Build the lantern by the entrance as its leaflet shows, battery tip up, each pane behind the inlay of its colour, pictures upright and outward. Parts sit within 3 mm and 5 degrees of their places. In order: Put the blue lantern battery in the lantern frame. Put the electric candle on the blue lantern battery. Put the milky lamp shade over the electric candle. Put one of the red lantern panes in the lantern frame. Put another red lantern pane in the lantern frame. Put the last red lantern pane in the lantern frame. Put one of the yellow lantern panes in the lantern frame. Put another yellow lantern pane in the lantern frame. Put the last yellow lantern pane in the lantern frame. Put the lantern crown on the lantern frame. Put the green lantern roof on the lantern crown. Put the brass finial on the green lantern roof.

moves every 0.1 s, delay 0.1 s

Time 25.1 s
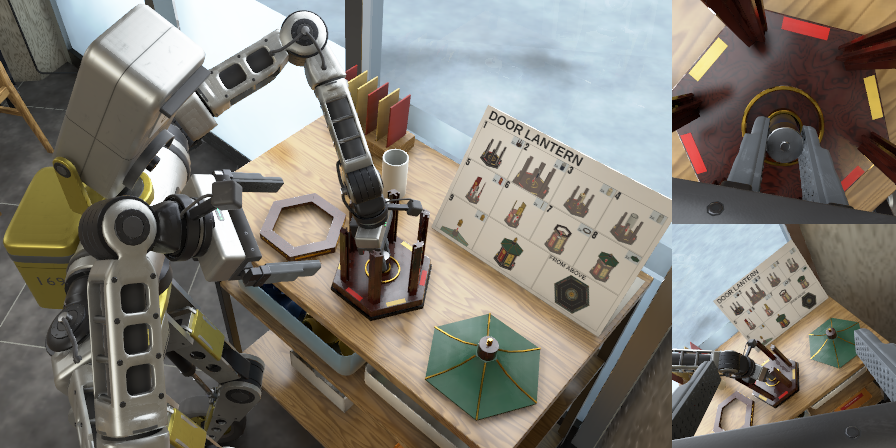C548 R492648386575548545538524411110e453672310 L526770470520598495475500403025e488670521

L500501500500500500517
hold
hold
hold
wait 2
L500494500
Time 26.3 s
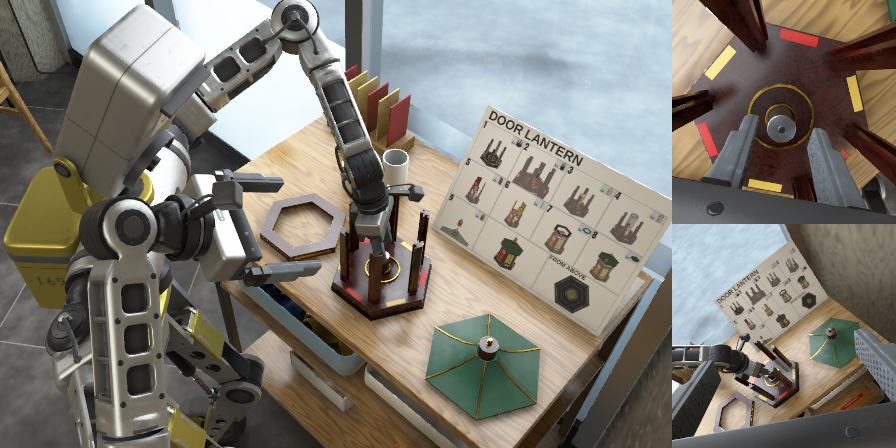C548 R492648386575548545538524411110e453672310 L526758470521598495475500403042e485664523

L499452503500499501500
L498455507500498501505
L495465517500494500500
L492476530500490499510
L488488543500487499500e469505532
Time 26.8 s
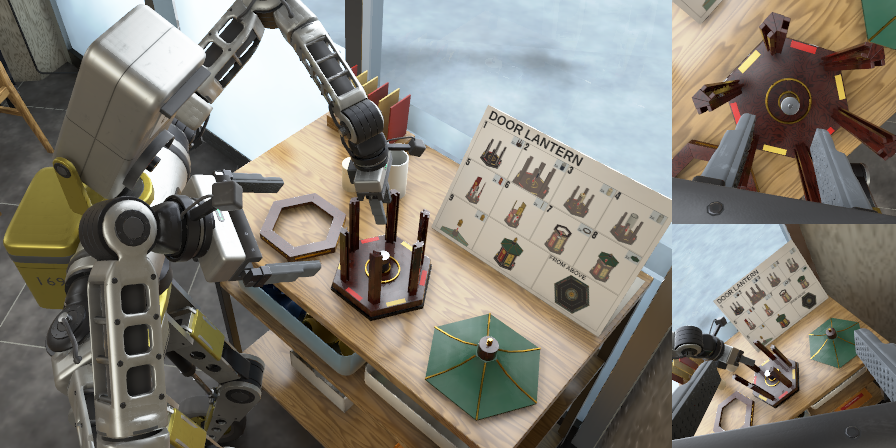C548 R492648386575548545538524411110e453672310 L525735476521598496481500402054e474654530

L485496552500484499508e465514536
L484502555500483499500e462519535
L484506555500483499506e461525533
L484512554501483499500e463532530
L485518553501483499507
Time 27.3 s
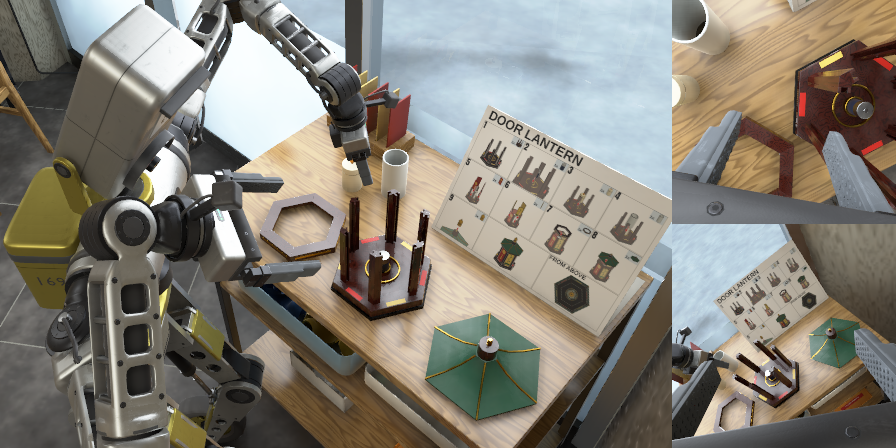C548 R492648386575548545538524411110e453672310 L517734504524597502511499401068e454662548

L485523553501483499500
L485526552501484499505
L487528547501486500500
L489528541501487500500e473567500
L493526532502490500500e482542496
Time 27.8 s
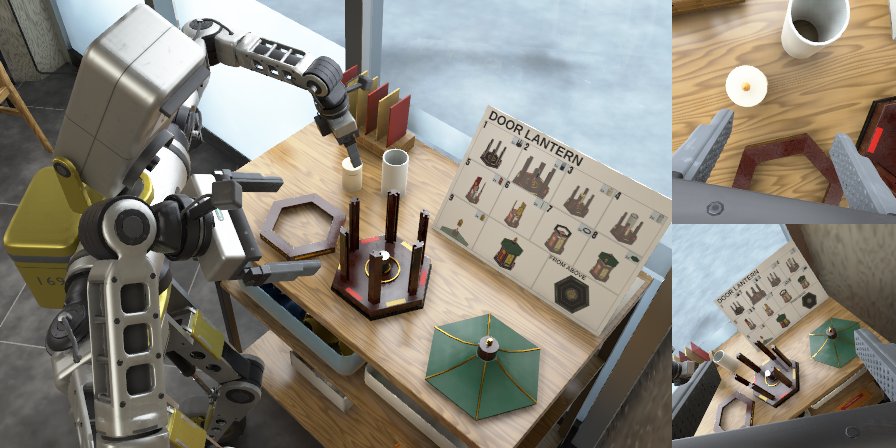C548 R492648386575548545539524411110e453672310 L509747530524597508539498408080e434695559

L496523523502493500500
L500517512
L501511505501499500503
hold
hold
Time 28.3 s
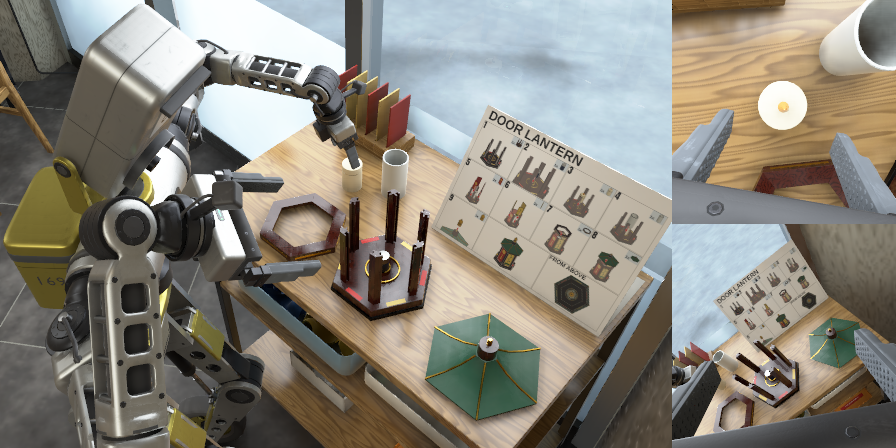C548 R492648386575548545538524411110e453672310 L508756539523597512546500411080e428707558

hold
L500500500500500500503
hold
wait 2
L502504502
L504508503
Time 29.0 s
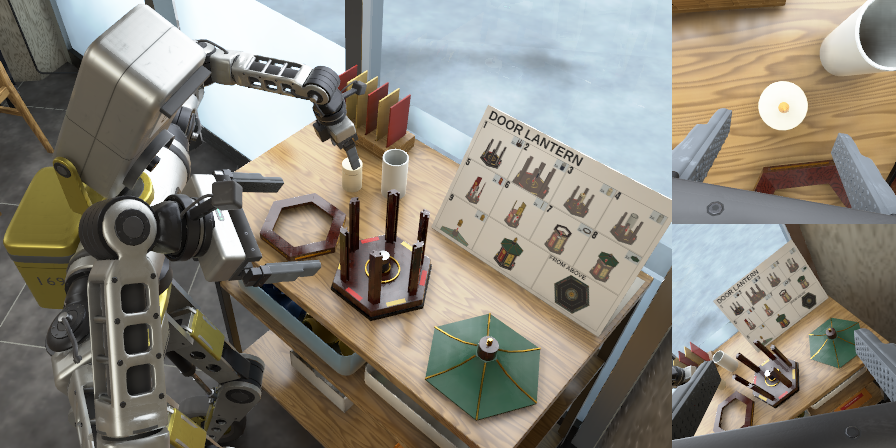C548 R492648386575548545538524411110e453672310 L508756539523597512546500411083e428707558

L505515504
L506521504
L507524503
L506524503e510490501
L504519503e505499500
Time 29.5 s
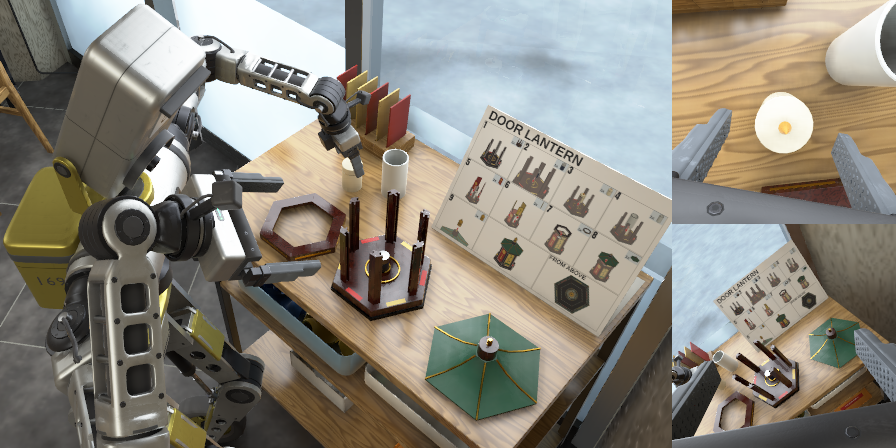C548 R492648386575548545538524411110e453672310 L511765541523597512546500411083e431704559

L503513502e503509498
L502507500e500507499
hold
hold
L500499500500500500460
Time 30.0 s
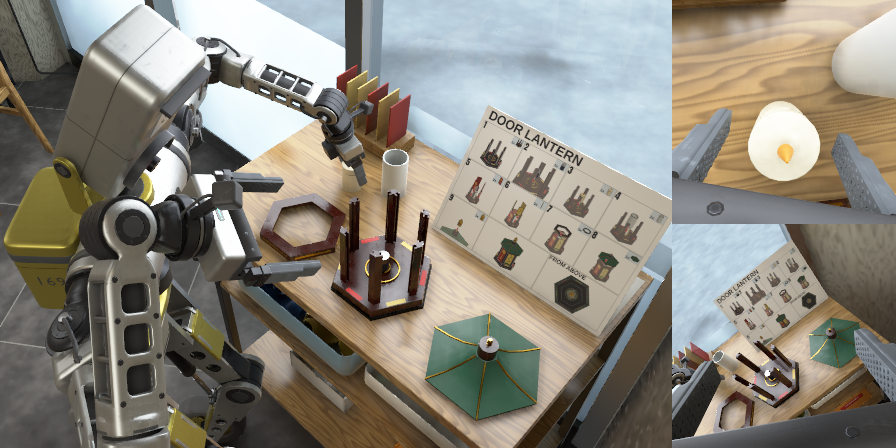C548 R492648386575548545538524411110e453672310 L512772541523597512546500411083e433705558

L500499500500500500460
L500500500500500500466
hold
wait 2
L501496499
L501490497500501500500
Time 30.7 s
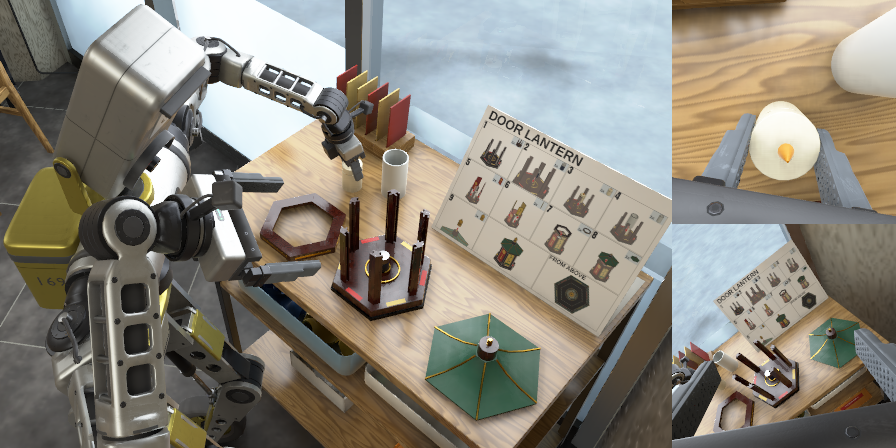C548 R492648386575548545538524411110e453672310 L512771541523597512546500411047e433705558

L502479492500503500500
L503470484500505500500
L505461475500507500500
L507457468500509500500
L508455464500511500500
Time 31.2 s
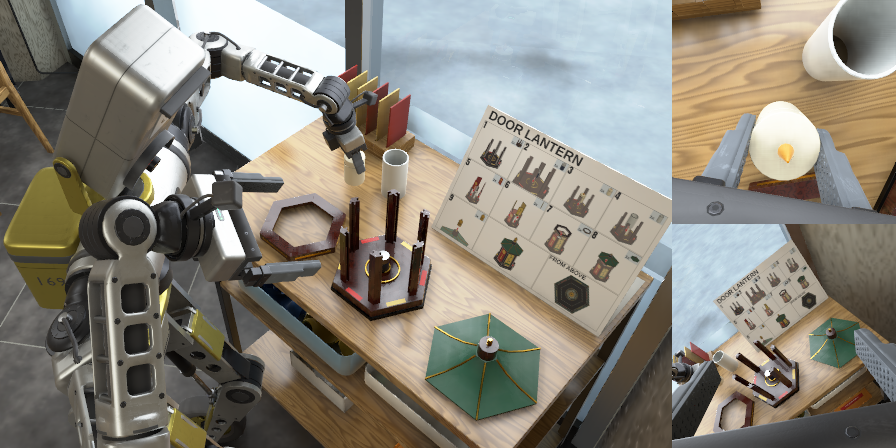C548 R492648386575548545538524411110e453672310 L514758534524597510540500408047e435703559

L508454462500511500500
L509453461500511500500
L509454460500512500500
L509457459500512500500e547494481
L509461458500513500500e541481485
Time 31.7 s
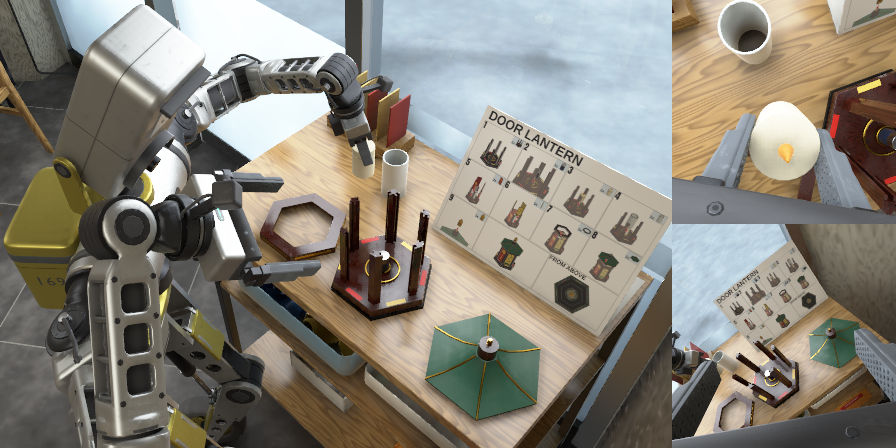C548 R492648386575548545538524411110e453672310 L518733514525597505520500402047e454714551

L510470454499514500500e538476484
L511480449499515500500e536478481
L512490445499516500500e533478479
L512499445499516499500e528478479
L510510453499514499500e520483483
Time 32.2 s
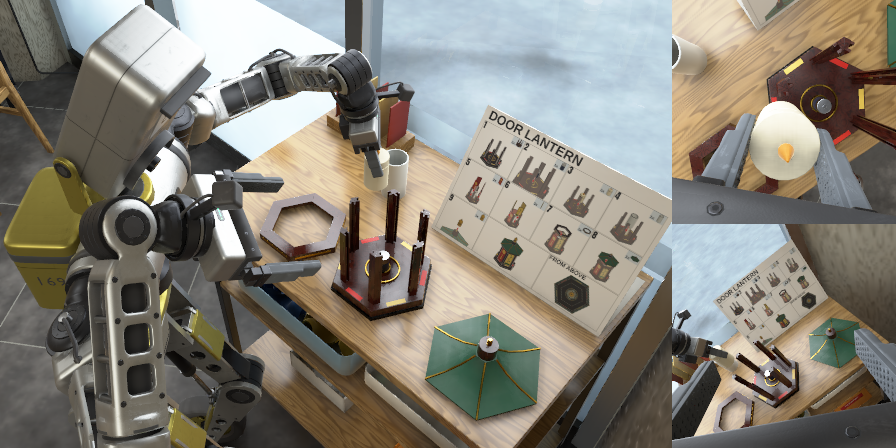C548 R492648386575548545538524411110e453672310 L523720487525597499492500400047e476703540

L507520464499511500500e513496487
L504531478499507500500e505509493
L502541490
L501544497
L500541500
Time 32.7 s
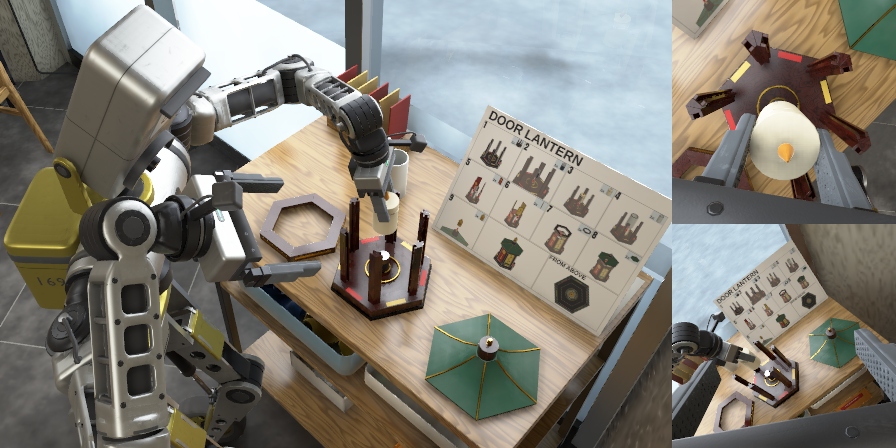C548 R492648386575548545538524411110e453672310 L527733470524597494475500403047e481703534

L500534500500501499500
L500526500
L500515500500500500500
L500508501
hold
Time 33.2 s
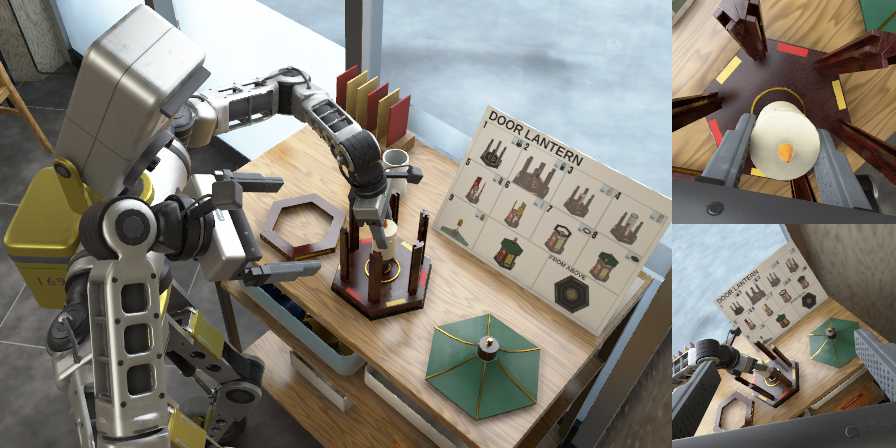C548 R492648386575548545538524411110e453672310 L527749470525597494475500403047e478710535

L500501500
hold
hold
L499500500
L499502500
L500504500
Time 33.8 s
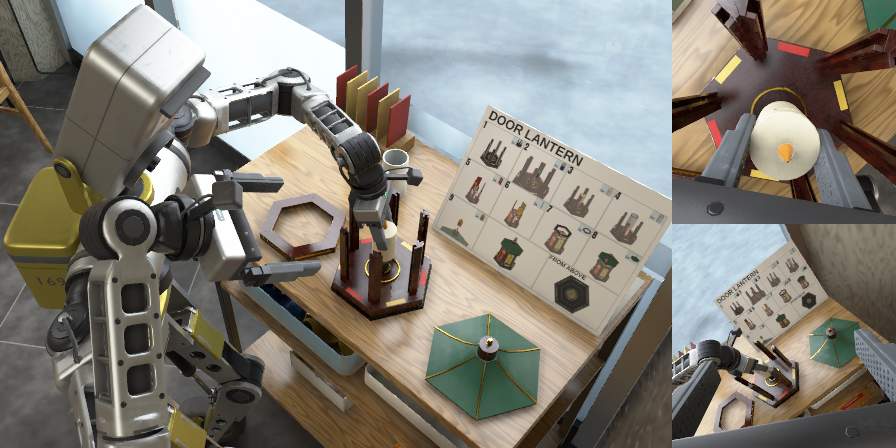C548 R492648386575548545538524411110e453672310 L527750470525597494475500403047e478710536

L500507500
L500511500
L500514500
L500518500
L500522500
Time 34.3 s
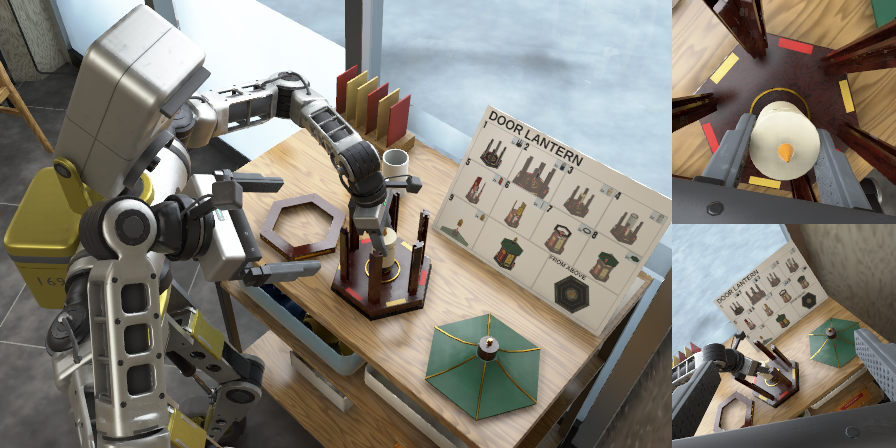C548 R492648386575548545538524411110e453672310 L527756470525597494475500403047e477712536

L500519500
L500514500
L500508500
L500505500
L500502500
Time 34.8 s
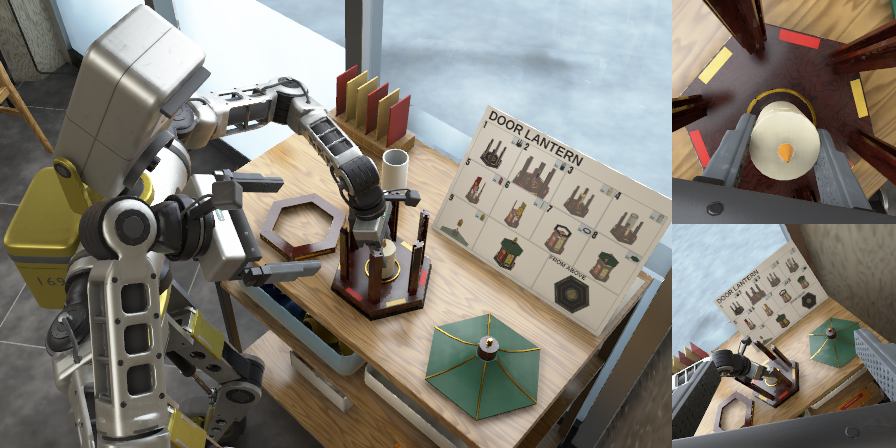C548 R492648386575548545538524411110e453672310 L527764470525597494475500403047e476715535

hold
hold
L500501500500500500517
hold
hold
hold
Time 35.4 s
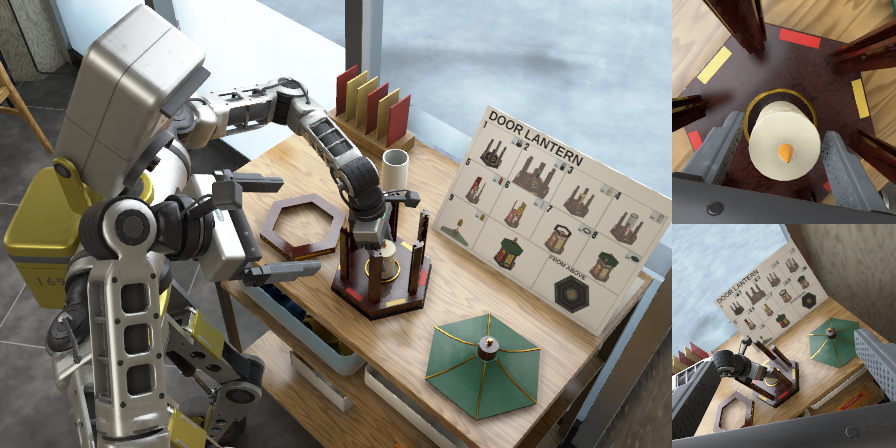C548 R492648386575548545538524411110e453672310 L527765470525597494475500403064e476716535

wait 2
L500494500
L500487500
L500475500
L500465500
L500456500
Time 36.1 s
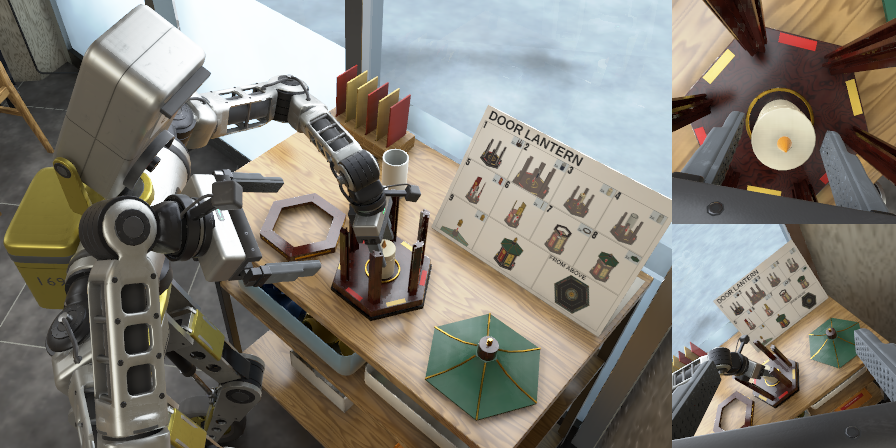C548 R492648386575548545538524411110e453672310 L527759470525597494475500403064e477713536

L500452501500500500503
L500456508500499500500
L501464518500497499504
L501476532500494498500
L501486544500492497506
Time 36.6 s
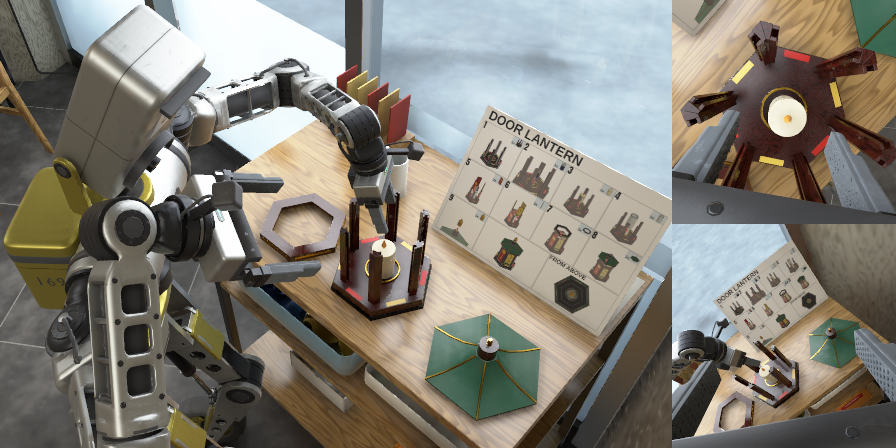C548 R492648386575548545538524411110e453672310 L527736474526596494477500403071e478704537

L501494552500491496500e465490529
L502499557501490496506e460490529
L502504558500490496500e458490526
L501508557500490495505
L501514555500490495500
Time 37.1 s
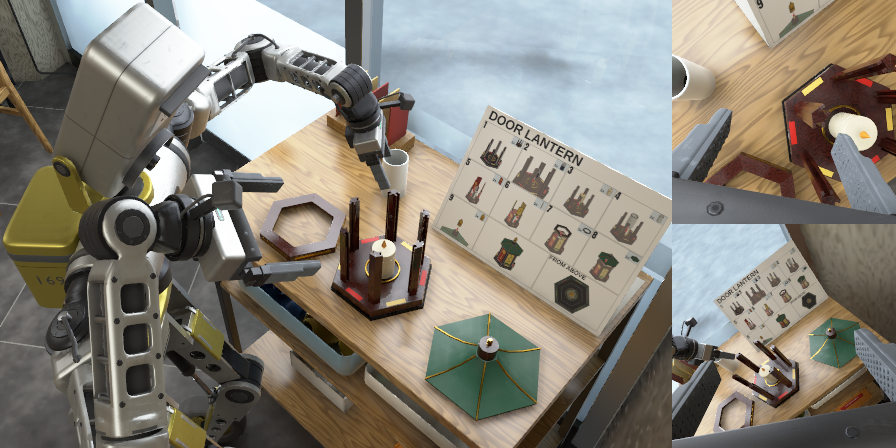C548 R492648386575548545538524411110e453672310 L528733502533594499494501400083e459699552

L502519553500491496504
L503524548500492496500
L504525541500493496500
L504524530500495497500
L505521519500497498500
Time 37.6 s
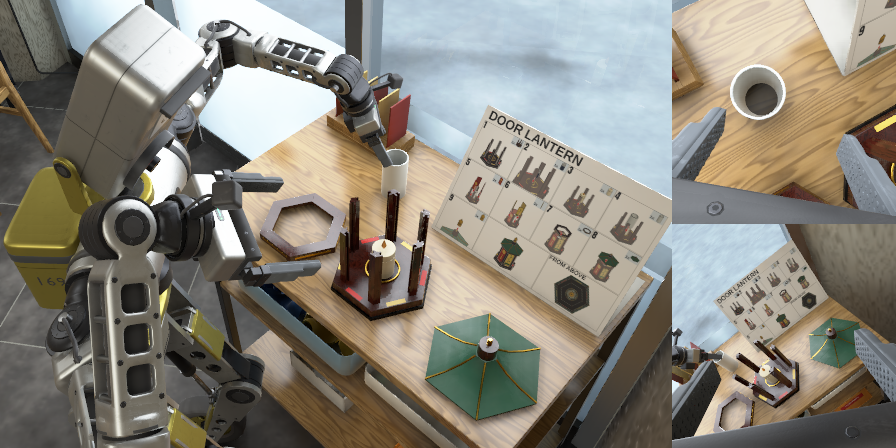C548 R492648386575548545538524411110e453672310 L529743529541591505510501401092e442695558

L505516509
L504509502
L502504500
hold
hold
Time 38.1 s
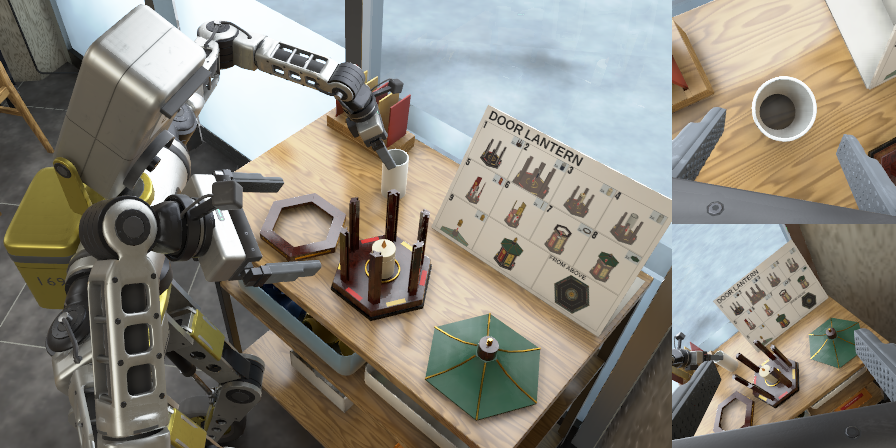C548 R492648386575548545538524411110e453672310 L531751535542591506513500401092e441696558

hold
L502503500
L505506500
L507512501
L509517502
L510520502
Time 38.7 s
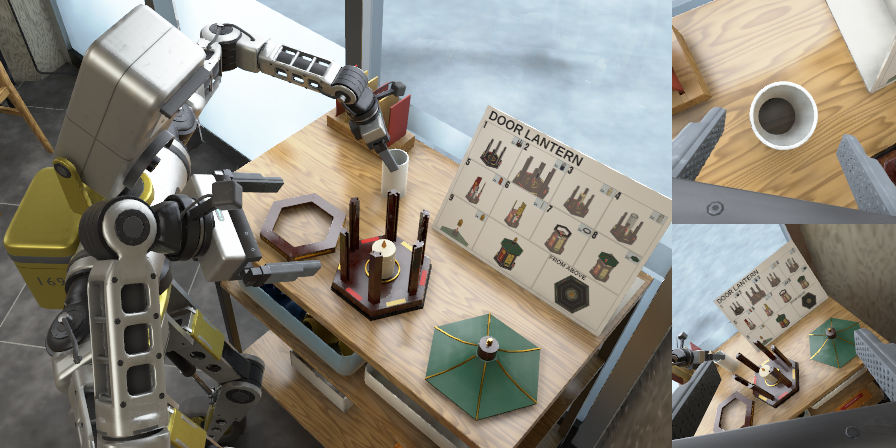C548 R492648386575548545538524411110e453672310 L533753535542591506513500401092e443697558

L509520501
L507516501
L505510501
L502505501
hold
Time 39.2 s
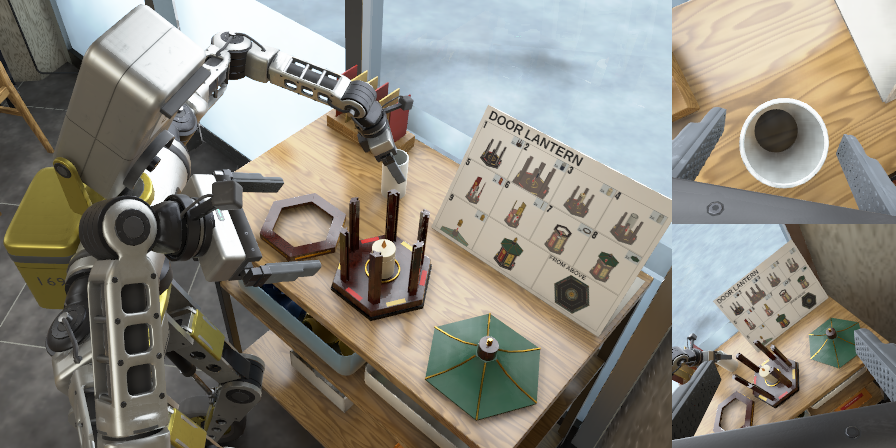C548 R492648386575548545538524411110e453672310 L537763536542591506513500401092e447701556

hold
L500500499500500500460
hold
hold
hold
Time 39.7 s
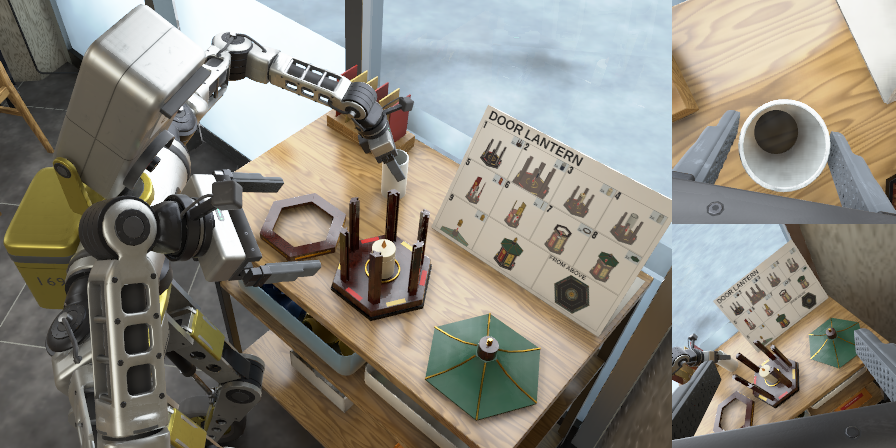C548 R492648386575548545538524411110e453672310 L537763536542591506513500401058e447701556

hold
L500499500500500500493
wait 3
L500496500
L500490498
L499479492500501500500
L498469485500502500500
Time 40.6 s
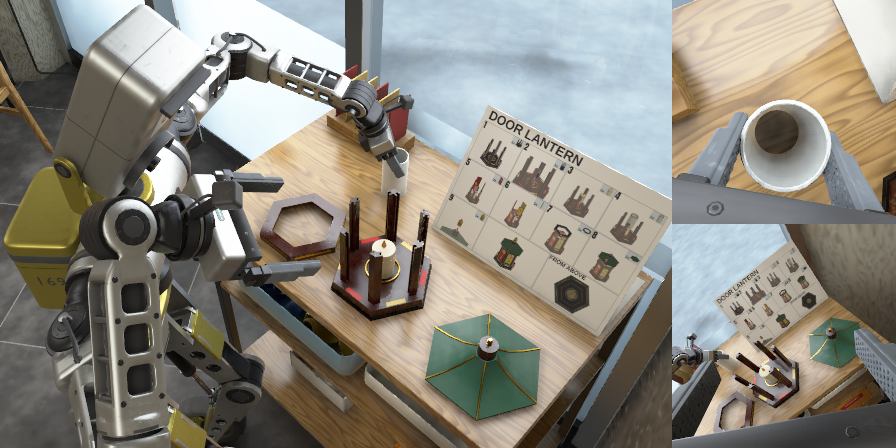C548 R492648386575548545538524411110e453672310 L537761535542591506513500401058e447701556

L496460477500504500500
L495454471500505500500
L495452467500506500500
L496452465500506501500e517494495
L496452464499506501500
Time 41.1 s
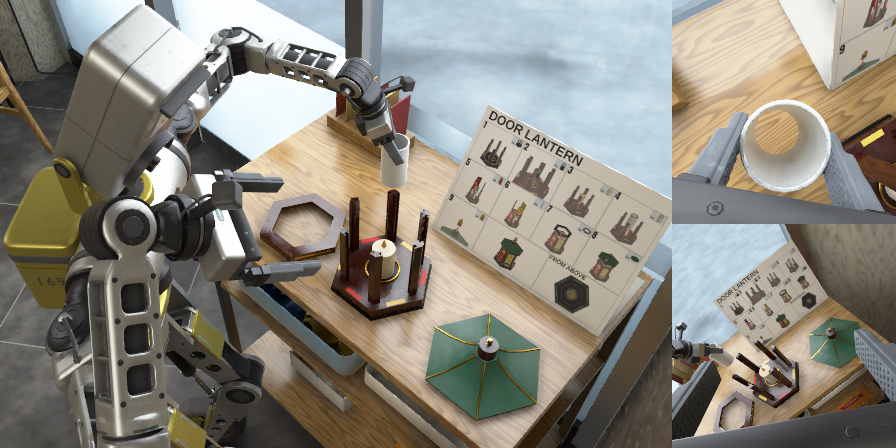C548 R492648386575548545538524411110e453672310 L535739522543590503505501400058e449698556

L495453463499506500500
L494459460500507500500
L494466456500508500500
L493478451500508500500
L492489446500509500500
